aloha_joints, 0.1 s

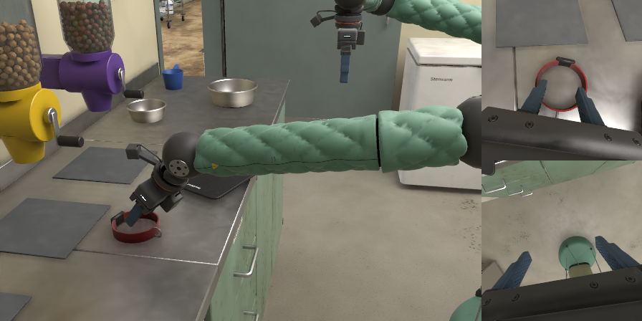R joints 102 23 -85 104 103 -97 82, 690 66 233, 0 0 -100, 0 -100 0, 110. L joints 96 47 -109 54 115 -43 -21, 1093 568 48, 59 -21 -78, -33 -94 0, 50. Torso joints 594. Camera 712 1371 564, 18 -89 -42, -98 -19 -2
[1.683, 0.824, -1.909, 0.944, 2.004, -0.748, -0.358, 0.45, 1.789, 0.405, -1.476, 1.808, 1.800, -1.695, 1.427, 1.00, 0.594]

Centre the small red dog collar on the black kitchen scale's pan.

[1.684, 0.823, -1.909, 0.944, 2.003, -0.748, -0.356, 0.45, 1.788, 0.405, -1.476, 1.807, 1.800, -1.694, 1.426, 1.00, 0.594]
